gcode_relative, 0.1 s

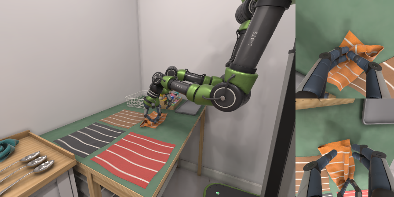R 527 -116 841, -7 0 -100, -100 0 7, 36, tips 0 -27 145, 12 25 146, -12 26 146. L 517 58 808, -12 -9 -99, 88 46 -15, 0, tips 0 15 143, 12 2 146, -12 -1 142. Base. Camera 209 728 1127, 45 -86 -25, -89 -45 -4

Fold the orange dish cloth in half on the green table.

T1 G91 G1 X-0.1 Y-1.7 Z4.2 A0.0 B-0.4 C-0.5 S36.4
T2 G91 G1 X-0.3 Y0.3 Z-0.3 A0.0 B0.5 C2.6 S0.0
